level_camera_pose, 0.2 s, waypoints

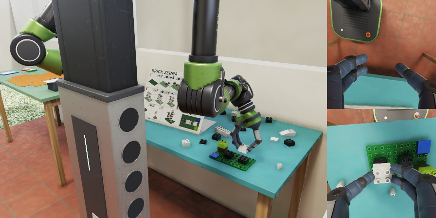R 304 501 905, -4 100 3, -75 -5 66, 25, tips 0 -20 144, 12 23 146, -12 22 146. L -211 444 1060, -1 100 0, -78 0 62, 50, tips 0 34 145, 12 -33 146, -12 -33 146. Base. Camera 581, -1 35 94, 100 2 0
R576625476496600503425495566025t500500500i500500500m500500500 L447611515499600500422500562050t500500500i500500500m500500500 B500500500

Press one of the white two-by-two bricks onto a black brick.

R576625477496600503425495566010t500527487i500474489m500473488
